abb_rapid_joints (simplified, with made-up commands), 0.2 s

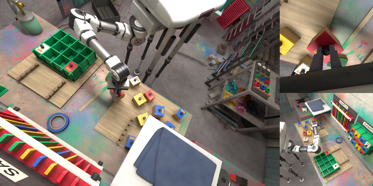R joints 25 110 -76 117 -66 93 40, 556 252 1034, 1 0 -100, 83 -55 0, 16. Torso joints 615. Base. Camera 748 466 1753, -38 -16 -91, -78 59 22
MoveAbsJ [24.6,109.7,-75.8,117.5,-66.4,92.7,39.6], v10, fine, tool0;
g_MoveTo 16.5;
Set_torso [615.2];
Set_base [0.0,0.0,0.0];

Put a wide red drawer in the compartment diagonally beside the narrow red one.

MoveAbsJ [29.7,111.2,-74.1,118.5,-64.1,93.0,46.4], v150, fine, tool0;
g_MoveTo 0.4;
Set_base [0.1,0.0,0.0];
